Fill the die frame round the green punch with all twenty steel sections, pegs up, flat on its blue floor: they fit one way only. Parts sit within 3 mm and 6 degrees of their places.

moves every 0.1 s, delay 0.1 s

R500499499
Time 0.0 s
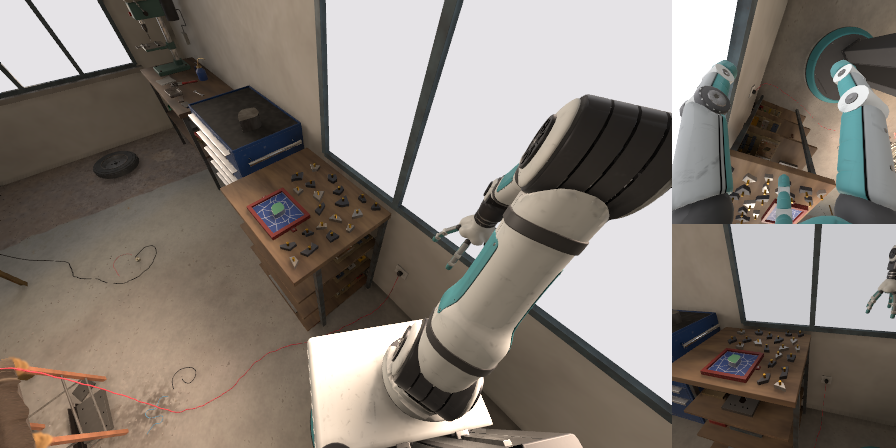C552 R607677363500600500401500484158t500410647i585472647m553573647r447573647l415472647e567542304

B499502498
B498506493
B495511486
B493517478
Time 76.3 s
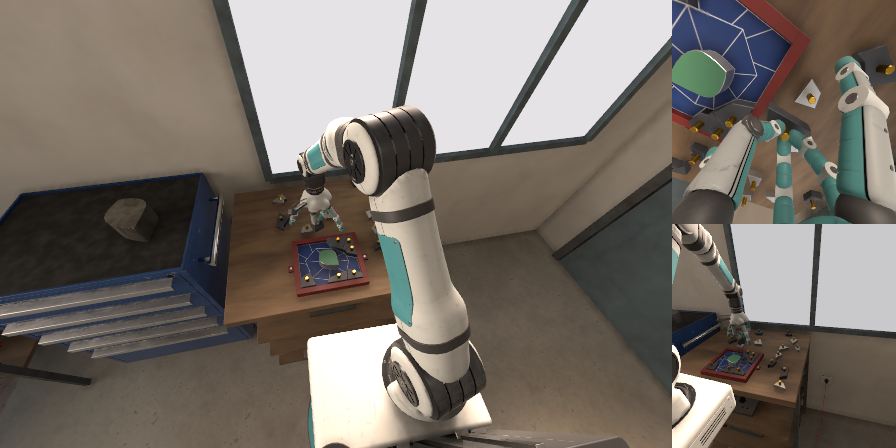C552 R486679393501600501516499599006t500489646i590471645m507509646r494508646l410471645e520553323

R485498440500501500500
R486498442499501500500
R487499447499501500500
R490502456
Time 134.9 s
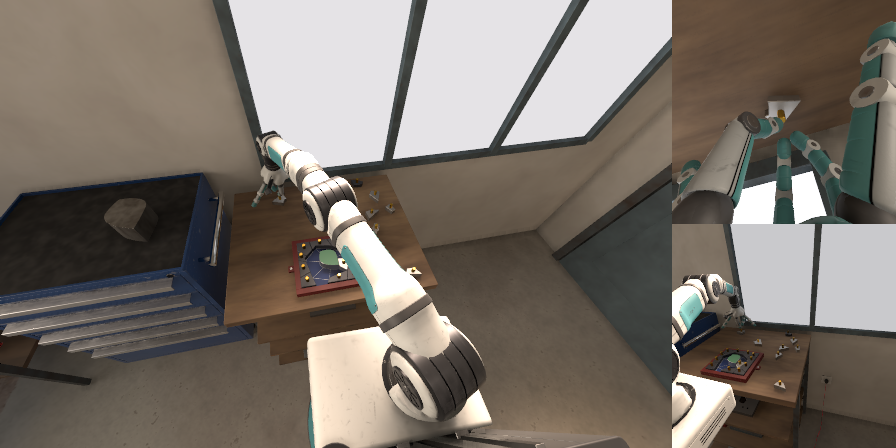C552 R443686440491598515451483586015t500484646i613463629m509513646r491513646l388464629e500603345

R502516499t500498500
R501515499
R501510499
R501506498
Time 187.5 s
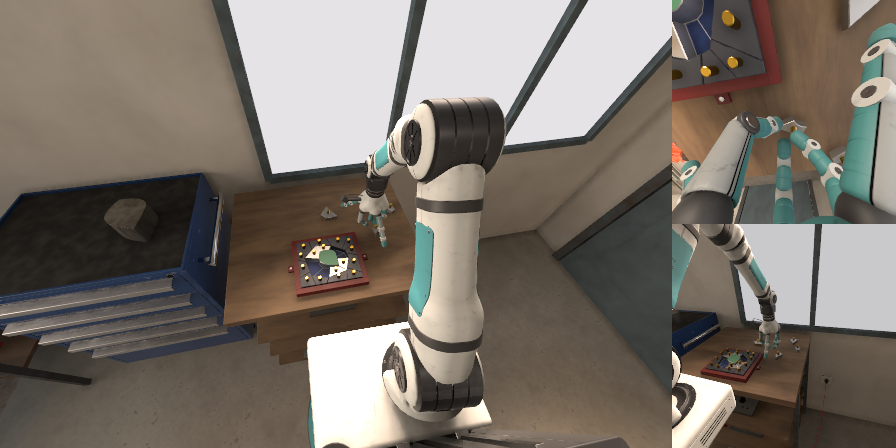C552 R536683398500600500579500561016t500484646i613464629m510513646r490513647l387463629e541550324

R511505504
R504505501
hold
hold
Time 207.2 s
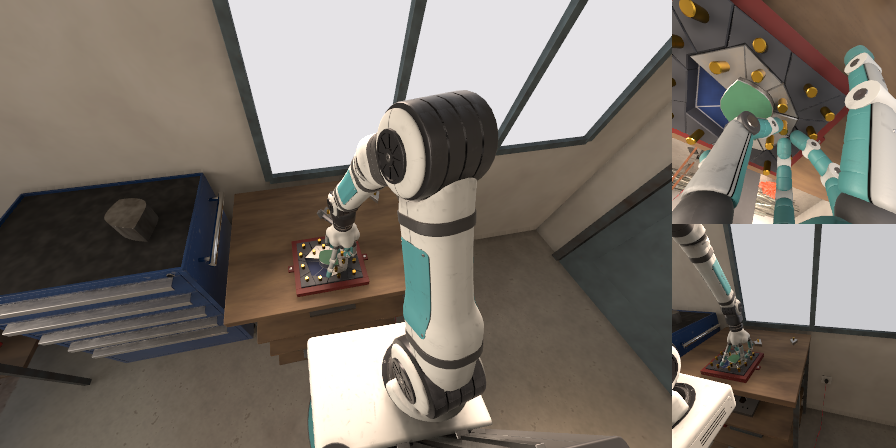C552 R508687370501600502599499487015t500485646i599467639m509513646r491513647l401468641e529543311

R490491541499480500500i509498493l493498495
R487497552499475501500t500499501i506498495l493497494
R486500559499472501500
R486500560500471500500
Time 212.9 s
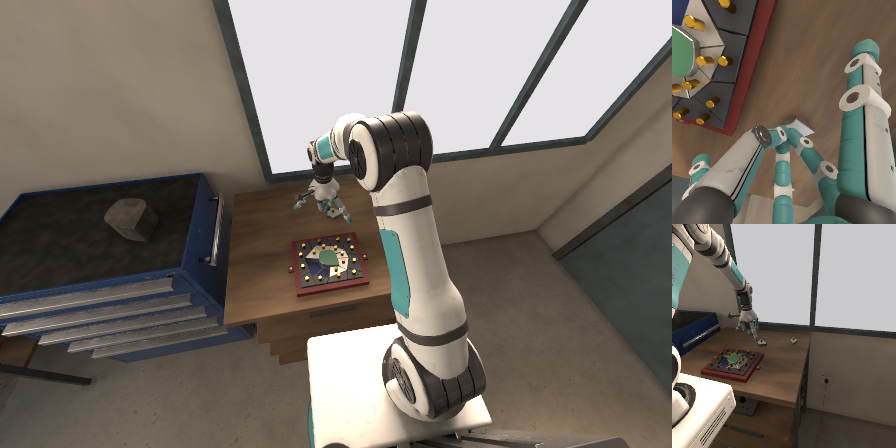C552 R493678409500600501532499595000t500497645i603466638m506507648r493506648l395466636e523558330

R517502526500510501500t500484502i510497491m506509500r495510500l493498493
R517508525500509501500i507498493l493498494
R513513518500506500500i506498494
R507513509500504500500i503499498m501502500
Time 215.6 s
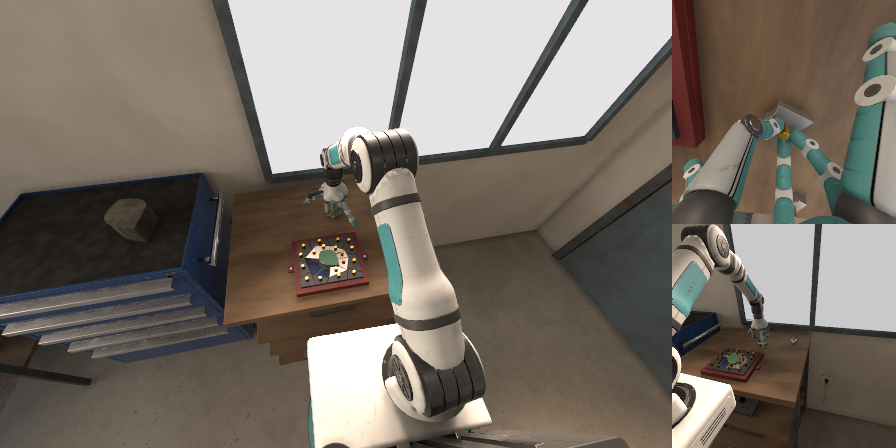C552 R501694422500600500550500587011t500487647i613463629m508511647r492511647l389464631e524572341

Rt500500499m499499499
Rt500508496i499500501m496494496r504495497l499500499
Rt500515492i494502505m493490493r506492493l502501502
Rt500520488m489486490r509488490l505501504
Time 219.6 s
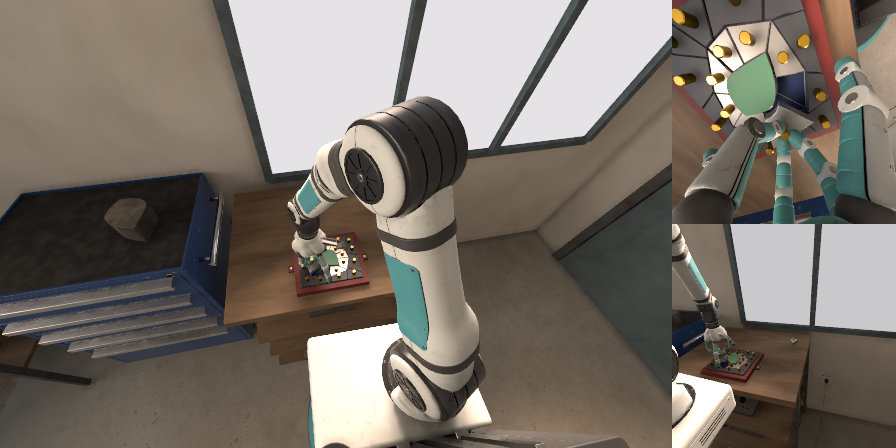C552 R483685359499600499407499463006t500489647i589471645m507509647r494509647l405470643e520543306

R505497502499500498500
R504498502499500498500
R502500501
R501502499
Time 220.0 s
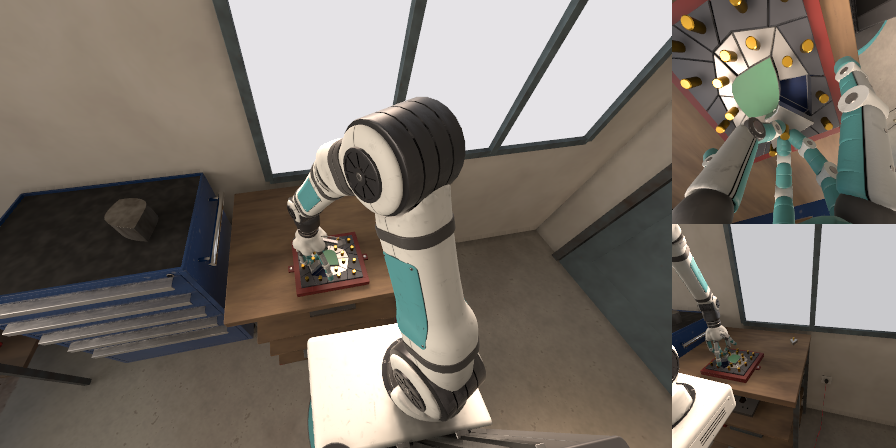C552 R484685360502600498407501463006t500489647i589471645m507509647r494509647l405470643e520543307

R501503499
R501503499
R501503499
R501503499
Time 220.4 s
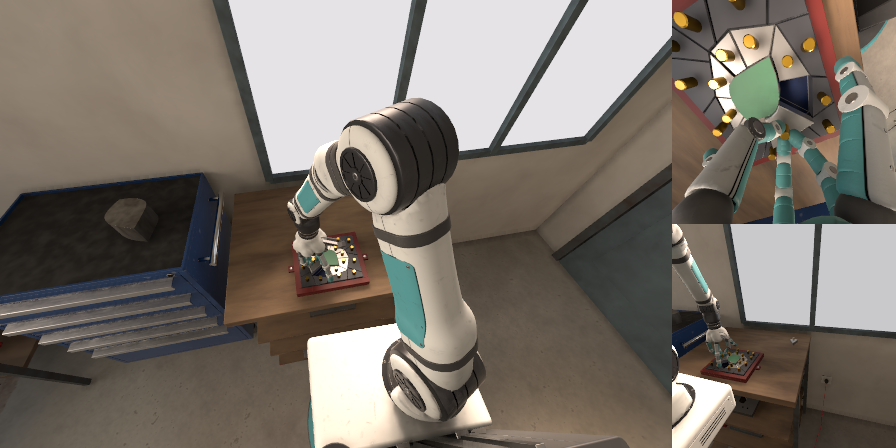C552 R484687360502600498407501463006t500489647i589471645m507509647r494509647l405470643e519544308

R502503499r510489491
R501503500
R501503500500501500500
R501503500
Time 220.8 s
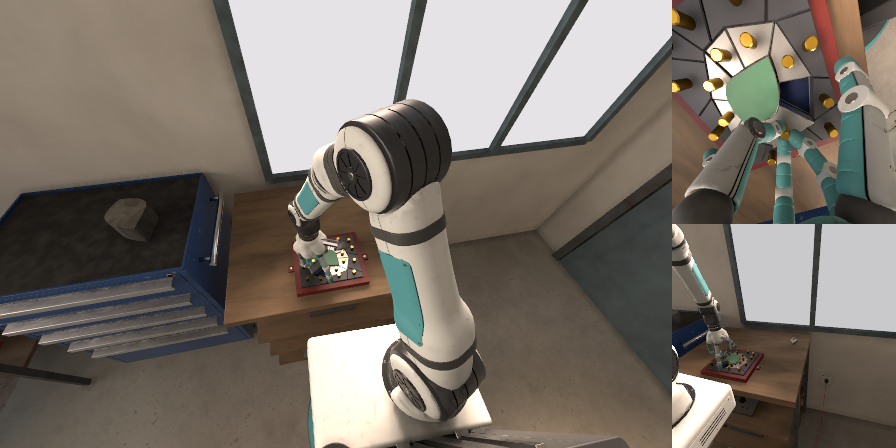C552 R484689360502600498407501463006t500489647i589471645m507510647r494509647l405470643e518545309

R501503500
R501502499
R501500499
hold
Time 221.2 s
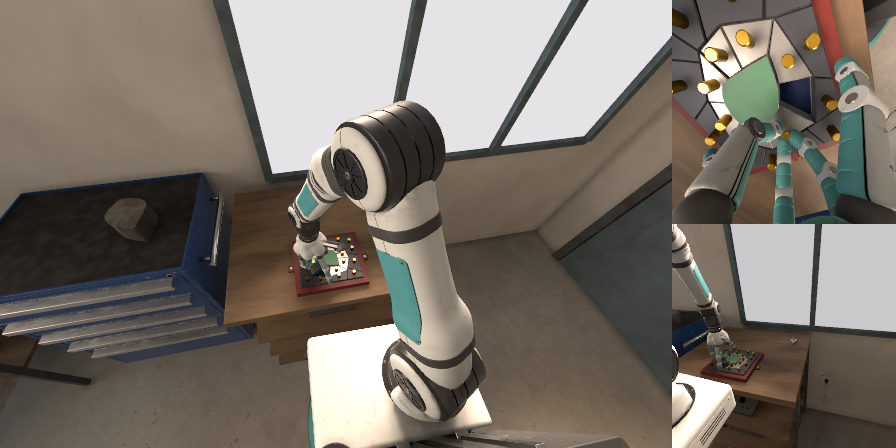C552 R484691360502600498407501464006t500489647i589471645m507510647r494509647l405470643e517546310

hold
R501500499t500509495m495492495r505494496l497499498
Rt500501500m500499500r500499500l499500500
Rt500499500m500501500r500501500
Rm500501500r500501500
Rt500499499m500501499r500501499
Rt500499499i502500499m501501499r499501499
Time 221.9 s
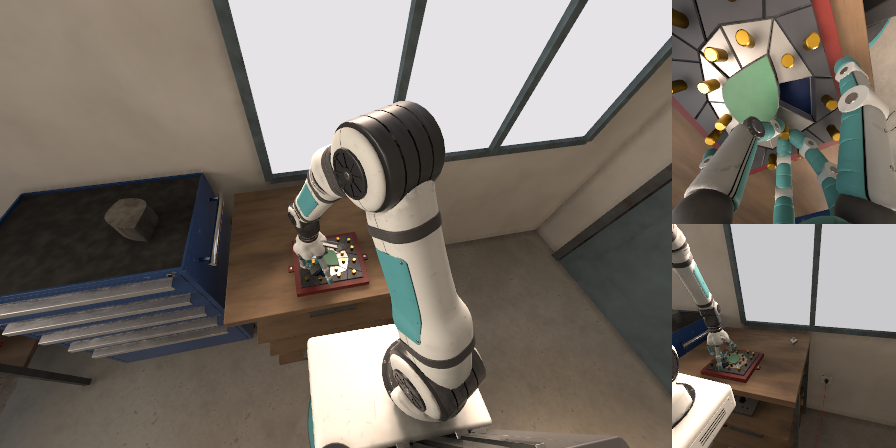C552 R483691360502600498407501464010t500487648i589471645m508511648r493510647l405470643e517546311

Rt500496499i504499498m502503499r497504499l497499498
Rt500496500
Rt500498500i508497495m501502500r499502500l494498496
Ri512496492r500500501l491497493
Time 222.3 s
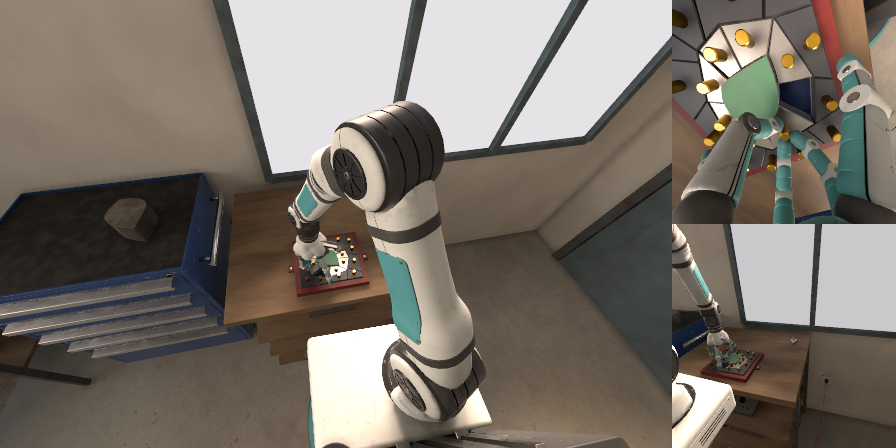C552 R484691360502600498407501464016t500484647i592470644m510513647r491513646l403469642e517546311

Rl492497494
hold
R501495500i503499498
R502488500
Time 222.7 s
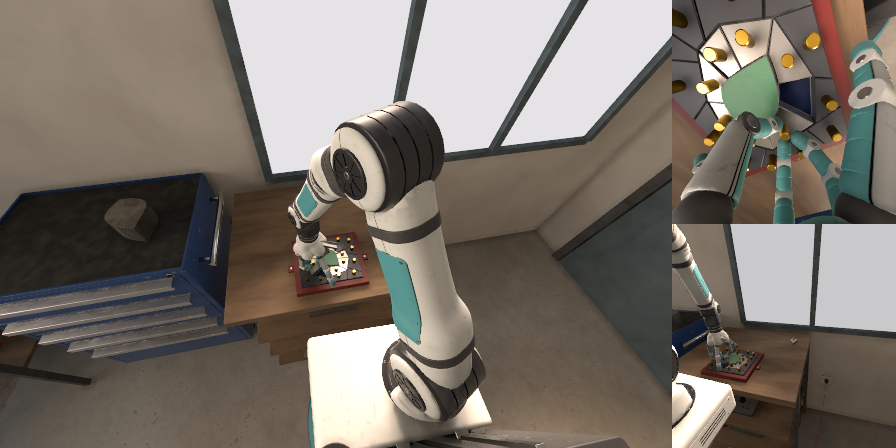C552 R484691360502600498407501464016t500484647i603466637m510514647r491513647l395466637e517546311

R505483504i504499497m500499500l497499497
R510480511i506498496l495498496
R517483523i506498495l496499497
R526491535i505498496l493498494
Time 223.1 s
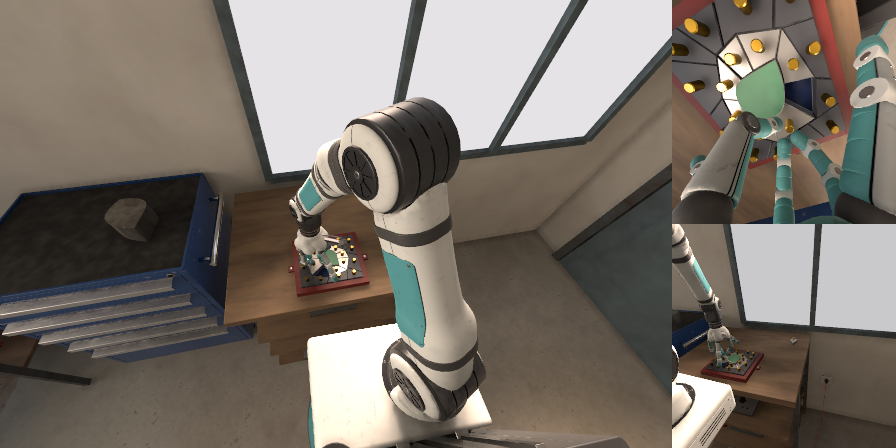C552 R485685362502600498407501464016t500484647i607465634m510513647r491513647l394466635e520544308

R532498544i503499497l496499496
R535500549l497499497
R537499550501500500500
R538499551
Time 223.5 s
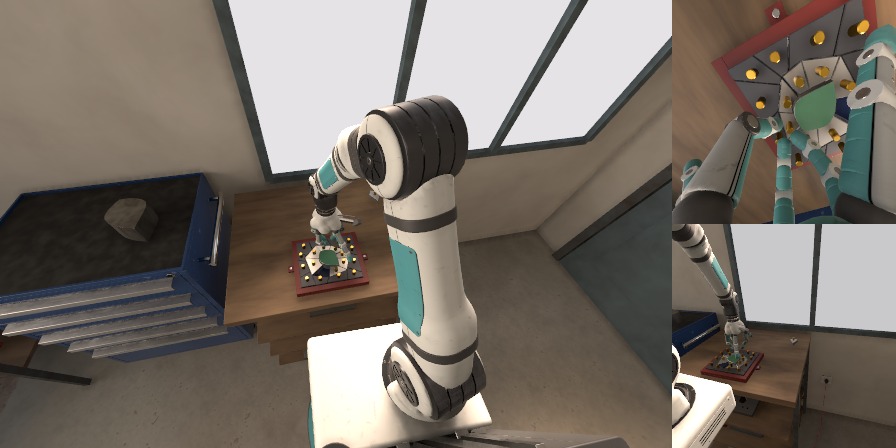C552 R498683380502600498407501464016t500484647i611464631m510513647r491513647l388464630e525547316

R538499551i502499498
R538499551501500500500
R537499551
R537499551i504499496
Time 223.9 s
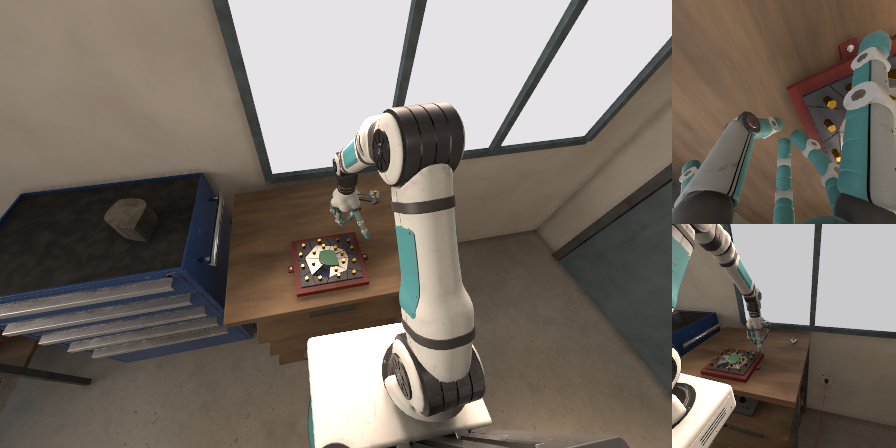C552 R514683403501600498407500464016t500484647i609464633m510513647r491513647l387464629e531554328

R537499551501501500500
R538499551
R537499550502500500500i502499498
R536499549
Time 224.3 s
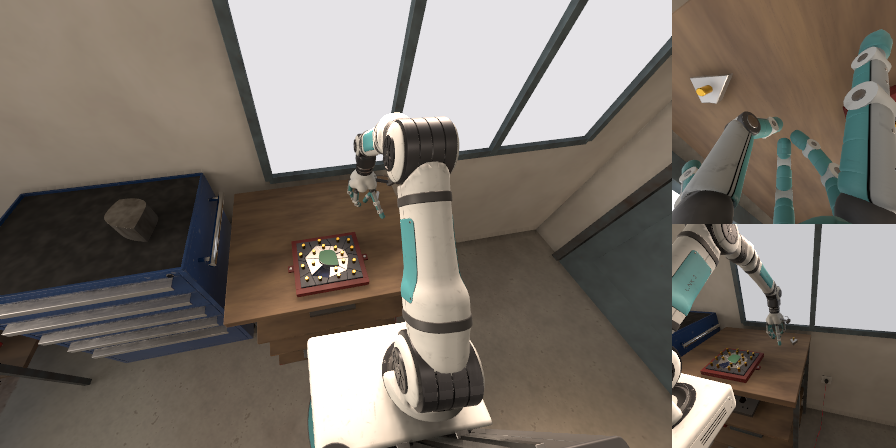C552 R530683426501600498406500465016t500484647i609464633m510513647r491513647l387464629e538566340

R532500542
R525501533i504499496
R516502522501500501500
R508505510
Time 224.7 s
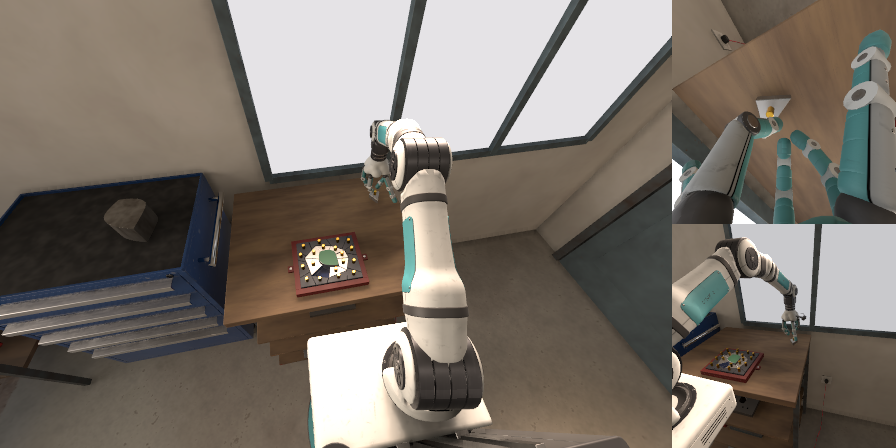C552 R543683444501600499407500464016t500484647i609464633m510513647r491513647l387464629e543582350

R503505503i503499498
hold
Ri504499496
Ri503499498
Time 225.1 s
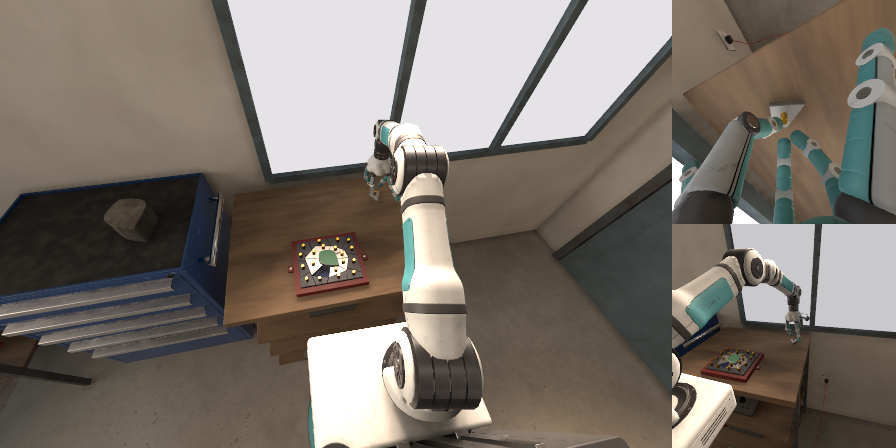C552 R545685447500600500407500464016t500484647i610464632m510513647r491513647l387464629e545586352

hold
hold
hold
R500499499
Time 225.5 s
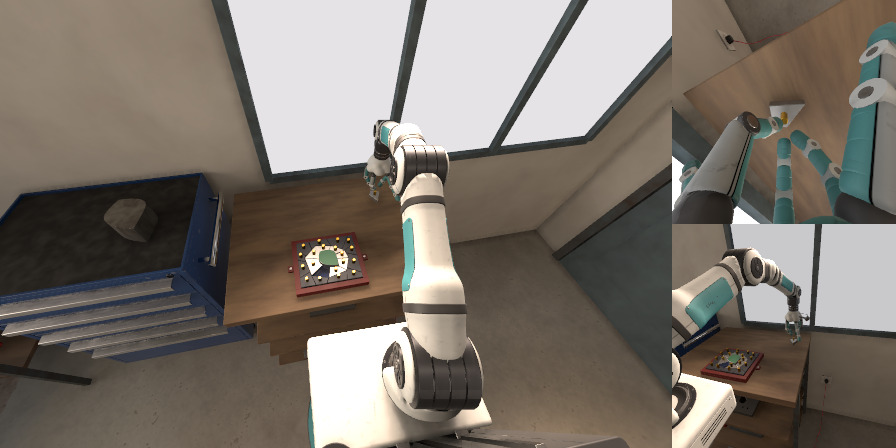C552 R545685447500600500407500464016t500484647i612463630m510513647r491513647l387464629e545586352

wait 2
R500506499t500498500m501502500r498502500
R500513499
R501516499
R501514499
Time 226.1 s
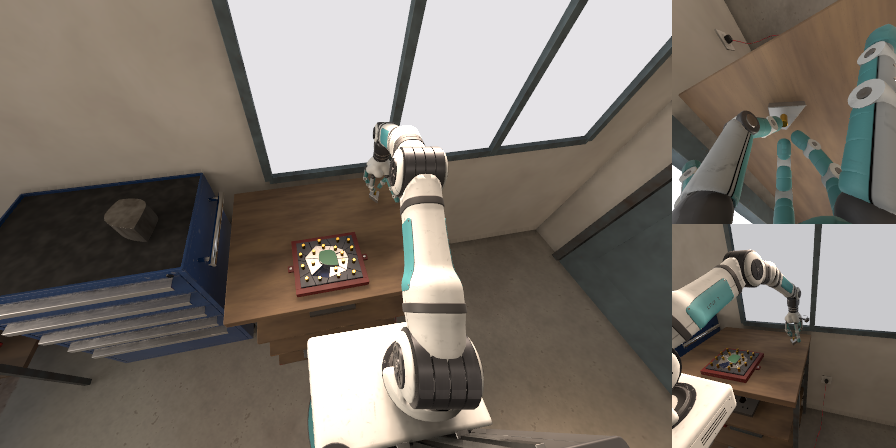C552 R545688447500600500407500464019t500483647i612463630m510514647r490514647l387464629e545588352

R501511498
R500506499
R500502499
hold
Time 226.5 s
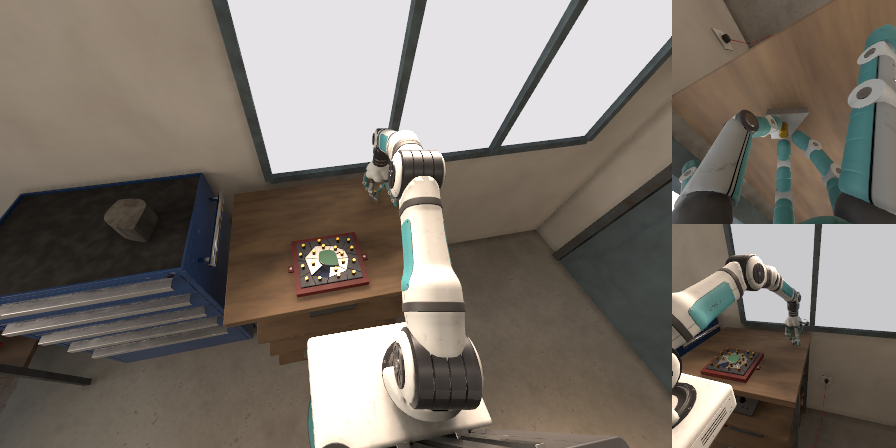C552 R545693447500600500407500464020t500482647i612463630m511515647r489515647l387464629e545590353

hold
R501499499
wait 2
Rt500504500m498497500r502497500
Rt500505500m497496500r503496500
Rt500505500m497496500r503496500
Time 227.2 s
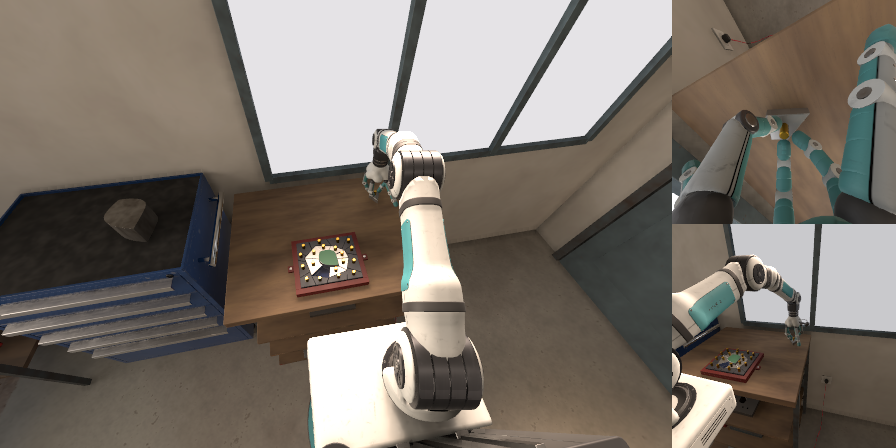C552 R545693447500600500407500464019t500483647i612463630m511514647r489514647l387464629e545590353

Rt500505500m496495500r504495500
Rt500502500m497495500r504495500
Rt500500499m496495499r504495499
Rt500505497m497496497r503496497
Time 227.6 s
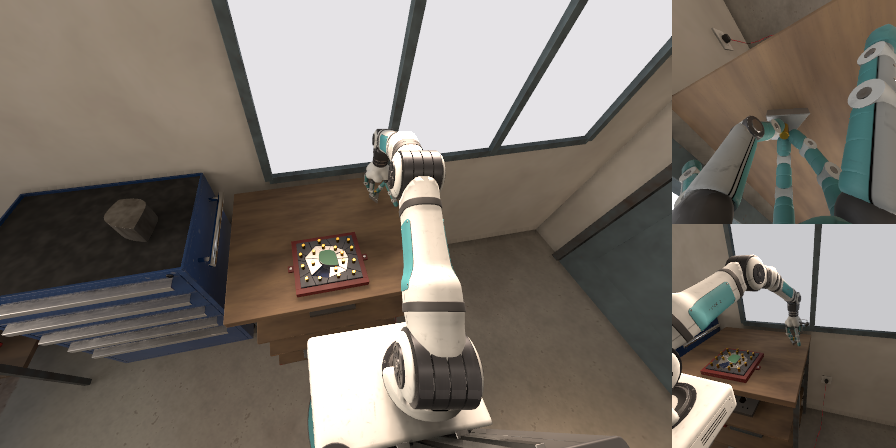C552 R545693447500600500407500464009t500487647i612463630m508510648r493510648l387464629e545590353

Rt500512494i498501502m494493494r505493494l504501504
Rt500517490i495502504m491490491r508490491l506502505
Rt500517490i493503506m491488491r509489491
Ri493502506l506502505
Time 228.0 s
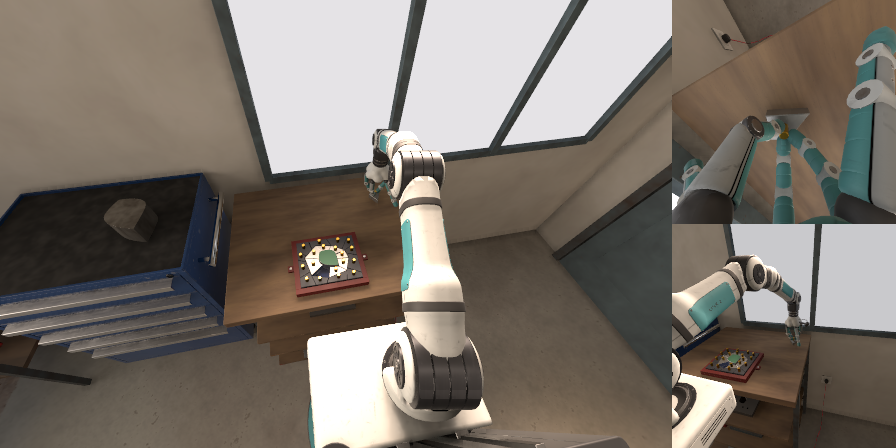C552 R545693447500600500407500464007t500489647i609464632m507509647r493509647l390465632e545590353

Ri496501503l506502505
R500495499i498501501l506502505
R500487499i498501501l506502504
R499477496500501499500i497501502l505501503
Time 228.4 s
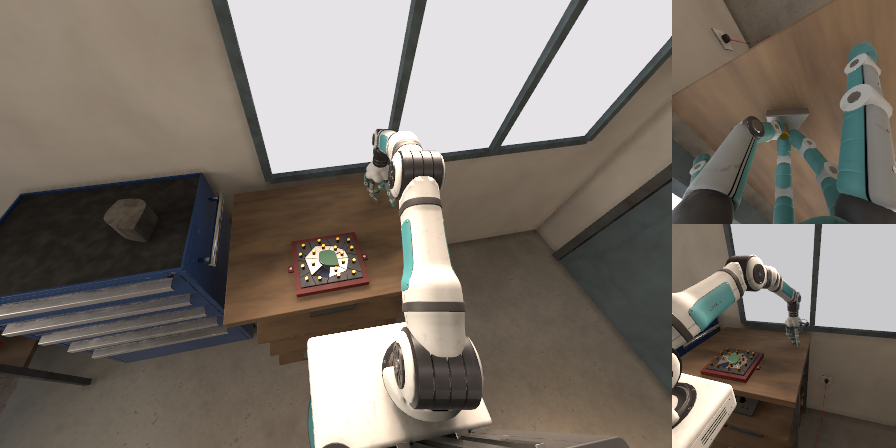C552 R545693447500600500407500464006t500489646i601467639m507509647r493509647l397467638e545590353

R496469492500503499500i495501503m491488491l504501502
R491468482500507500500i495501503l505501503
R485472471500512500500
R479481459500518500500i497501501l504502502
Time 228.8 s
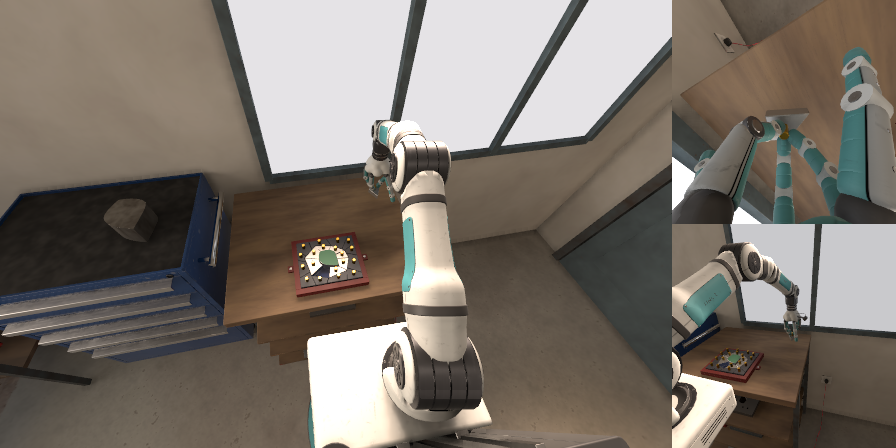C552 R543682443501600500405501469006t500489646i596469642m507509647r493509647l403469642e543580349

R473491450500522500500
R471497446500523500500i497501501l502501501
R471498445500524500500i496502502l503501501
R471498445499524501500
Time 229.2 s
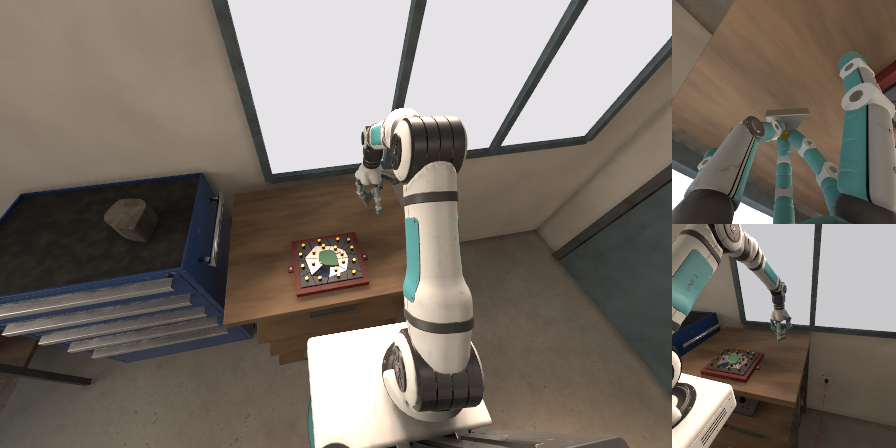C552 R532678424501600501400501500006t500489646i593470643m507509647r493509647l407470644e539562336

R470498445499524501500
R471498445499524500500
R471498445499524500500
R471499445500524501500
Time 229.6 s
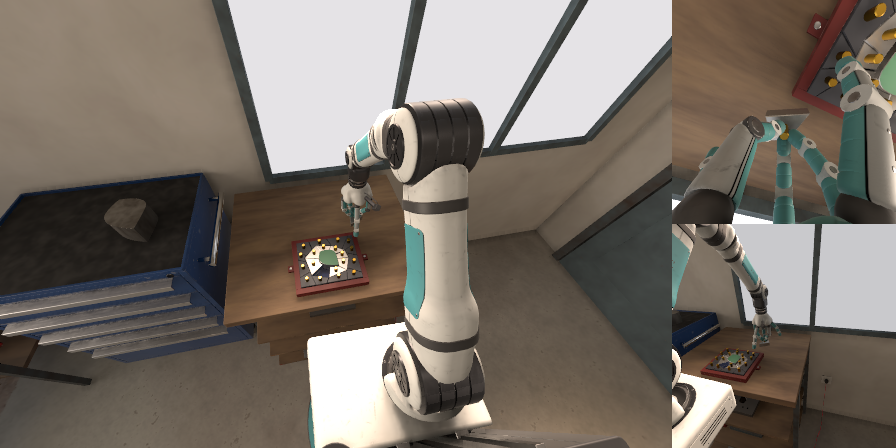C552 R519678400501600500407501536006t500489646i590471645m507509647r493509647l410471645e534550323

R471499445500524501500
R471498445499525500500
R471498445499525500500
R472499447500523501500
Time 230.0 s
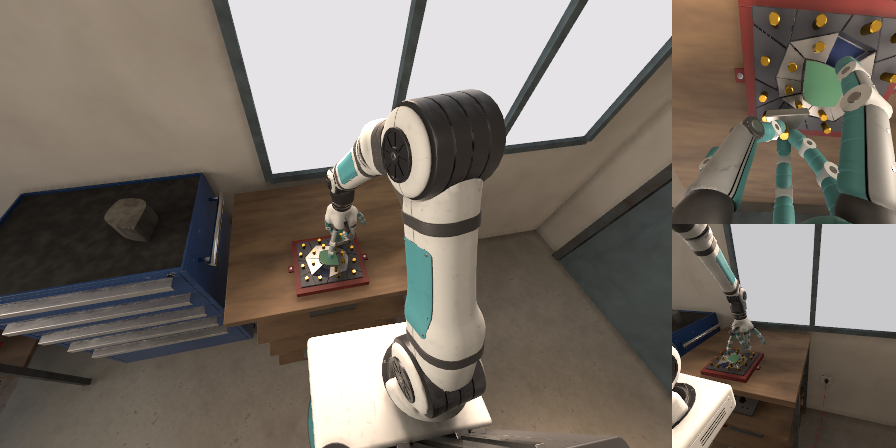C552 R506678376501600501426500567006t500489646i590471645m507509647r493509647l410471645e530542309

R475499451500521501500
R479503461499518501500
R485509473499513501500
R492512484499507501500
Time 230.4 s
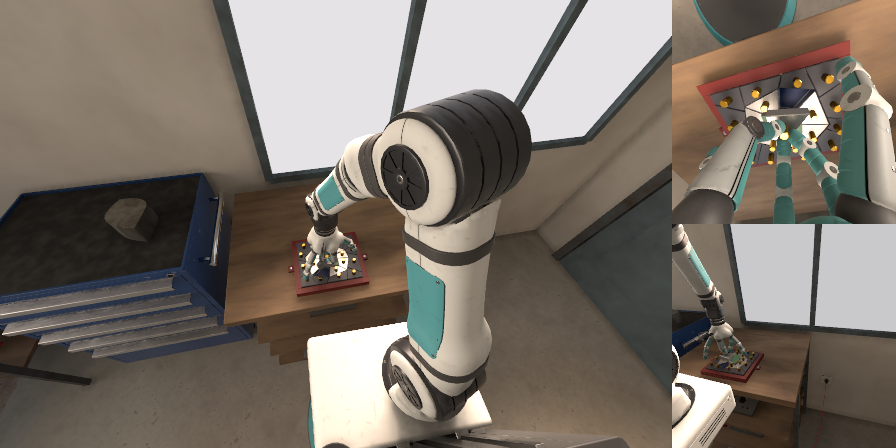C552 R495679356501600501451500587006t500489646i590471645m507509647r493509647l410471645e528538299

R498512493
R500508498
R501502499500500500500
hold
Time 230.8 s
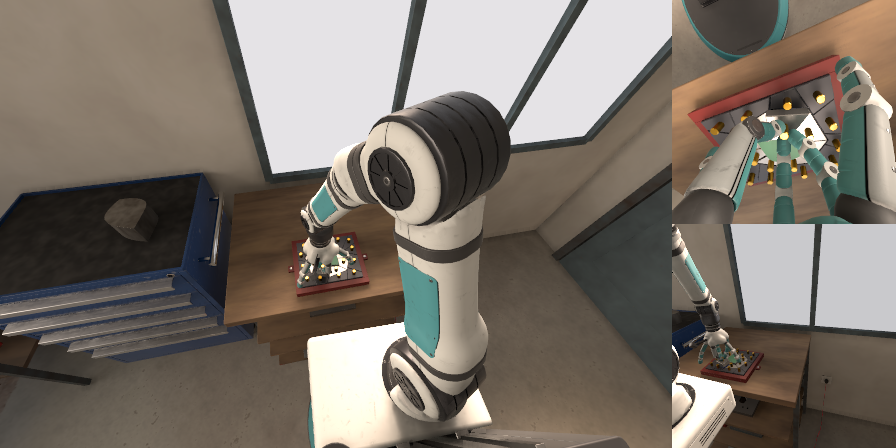C552 R492684352500600500456500590006t500489646i590471645m507509647r493509647l410471645e525539301

hold
hold
R501499500
hold
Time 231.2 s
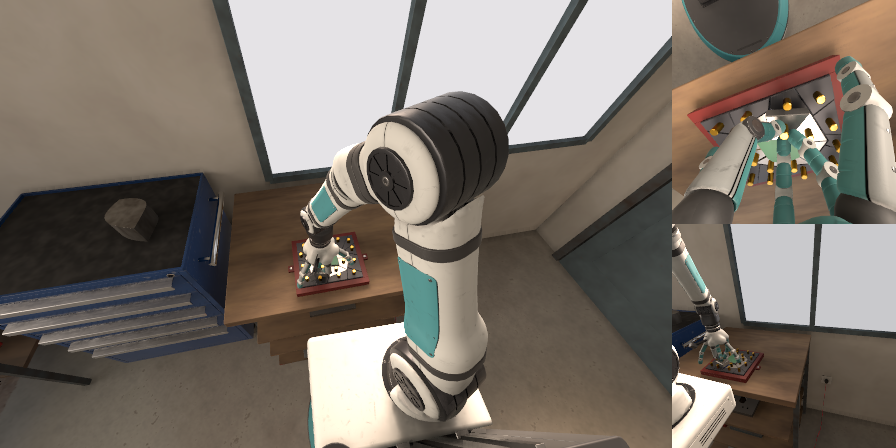C552 R492684352501600500456500590006t500489646i590471645m507509647r493509647l410471645e525539301

R501498502500501500500
R500498503500502501500
R500500502
R501501500
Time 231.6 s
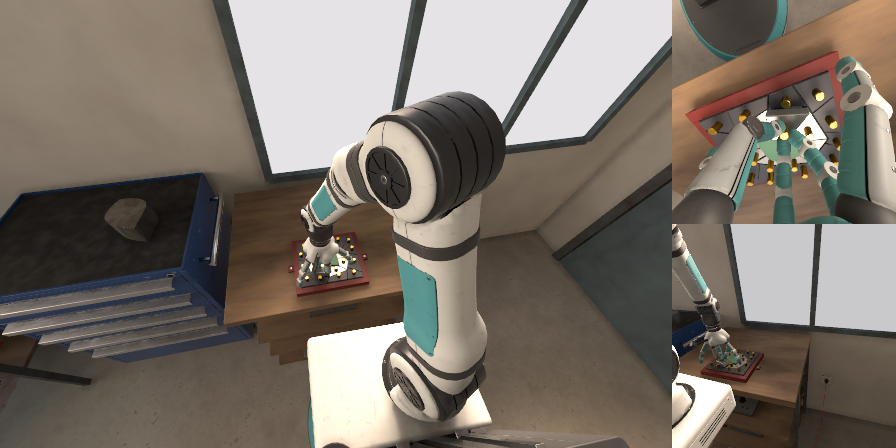C552 R492684353500600500458500591006t500489646i590471645m507509647r493509647l410471645e525540301

R501502499
R501503499
R501504499
R501504499
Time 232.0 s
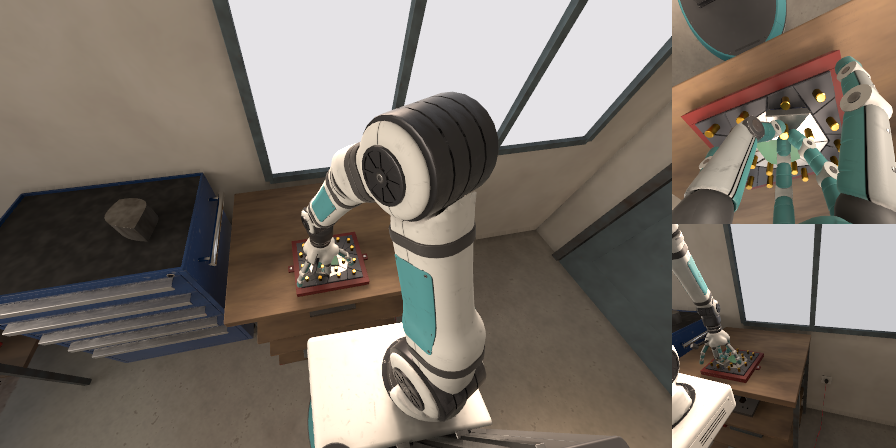C552 R492686353500600500458500591006t500489646i590471645m507509647r493509647l410471645e524540302

R501503499
R501502500
R501503500
R502503499
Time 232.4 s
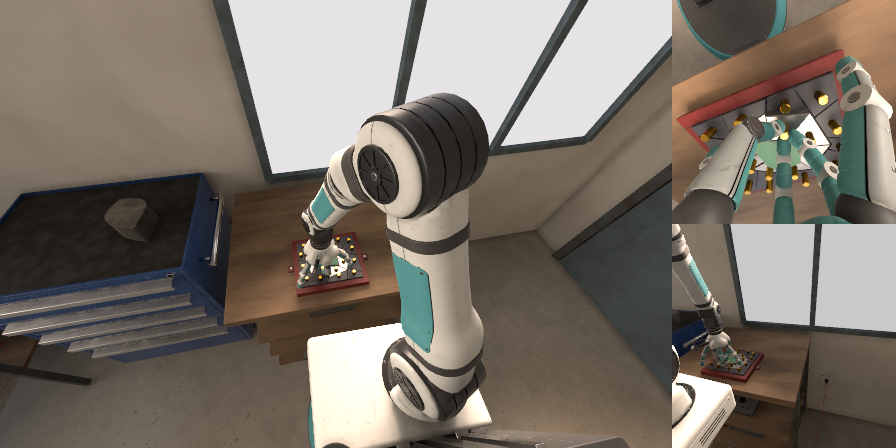C552 R492688353500600500458500591006t500489646i590471645m507509647r493509647l410471645e523541304

R502504499
R501504499
hold
hold
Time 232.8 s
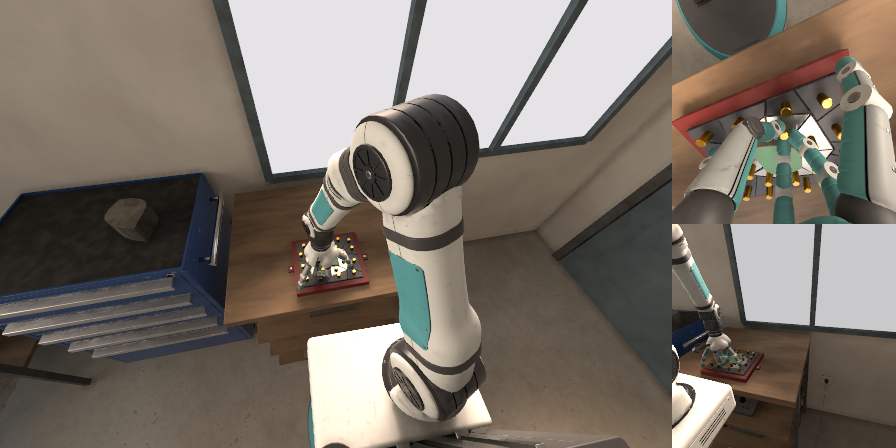C552 R492690353500600500458500591006t500489646i590471645m507509647r493509647l410471645e522542306

hold
R501500499t500512493m492490492r507491493l501500500
Rt500505498m497496498r503497498l501500500
Rt500499500m500501500r500501500l499500500
Rl499500500
Rm500501500r500501500
Rt500499500m501500500r500501500
Rt500498499m502502499r499502499
Rt500497499m502503499r498502499
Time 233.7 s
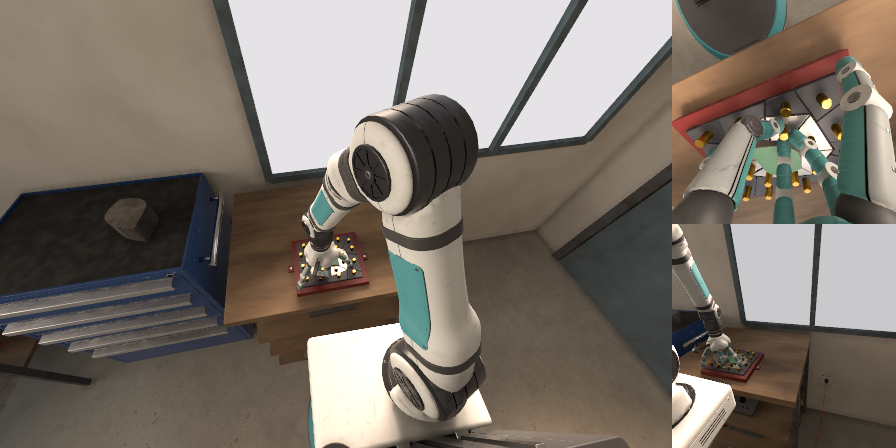C552 R492691353500600500458500591011t500486647i590471645m508511647r492511647l410471645e522542306

Rm501502500
Rt500499500i510496494l490496494
Ri513495492l487495492
Ri513496492l487496492
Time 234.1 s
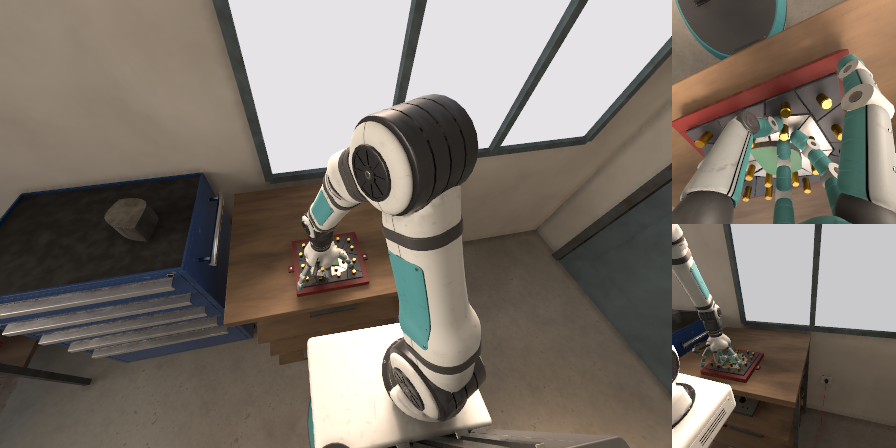C552 R492691353500600500458500591016t500484646i594469642m509513647r491513646l405469642e522542306

R501498500i512496492l489496492
R501492500i509497493l491497493
R501484499i508497494l493498494
R503473499l495498496
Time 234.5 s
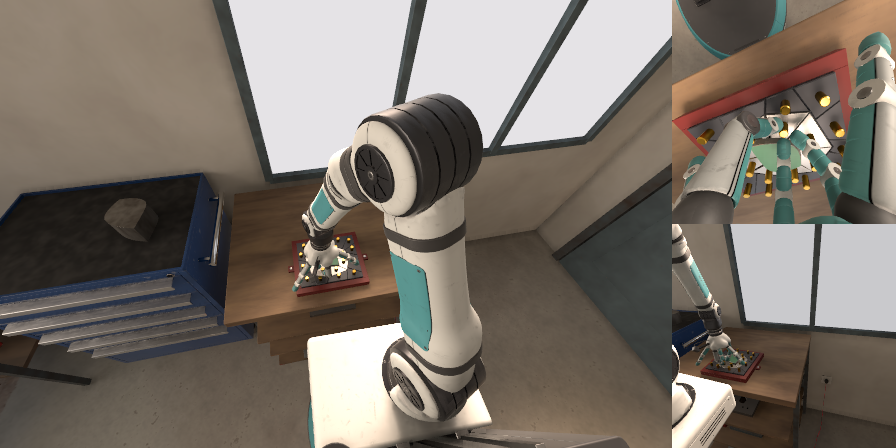C552 R492689353500600500458500591016t500484646i608465633m509513647r490513646l392465633e523542305

R506464501i503499497l496499497
R516460505
R526461510i501500499
R539469515
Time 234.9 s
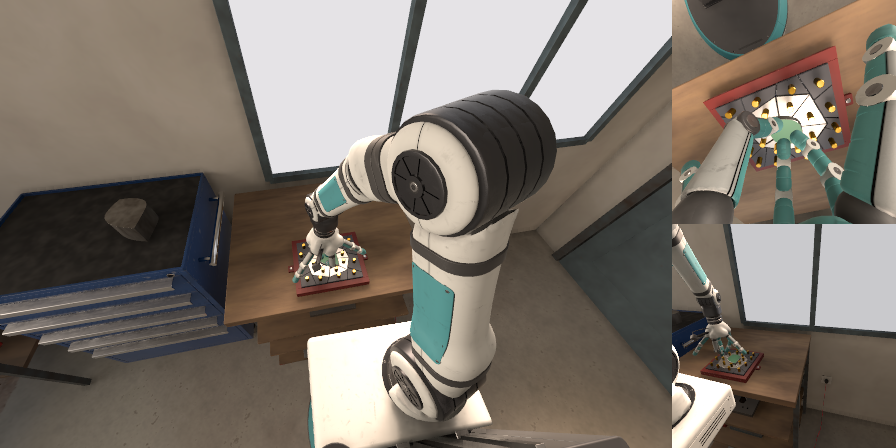C552 R497673355500600500458500591016t500484646i612463630m509513647r490513646l387463629e530537295

R549479519500500499500
R555489521
R557496521
R557499522
